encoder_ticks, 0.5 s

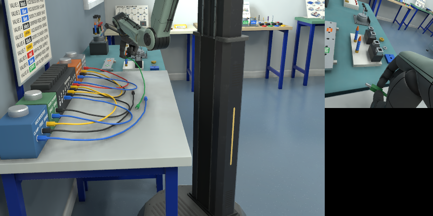R joints 83 19 86 -26 -82 70, 82 -615 933, 16 -15 -97, -87 -49 -7, 0, tips 22 42 129, 24 68 131, 8 53 78, -14 51 69. Torso joints 768. Base. Camera 783 1239 1357, -42 -84 -35, -89 45 -1
2992,2261,3029,1748,1120,2847,0,22,42,129,24,68,131,8,53,78,-14,51,69,768,0,0,2048

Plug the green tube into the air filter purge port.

2951,2274,3007,1833,1200,2665,0,25,62,118,28,49,118,8,53,77,-14,52,68,768,0,0,2048
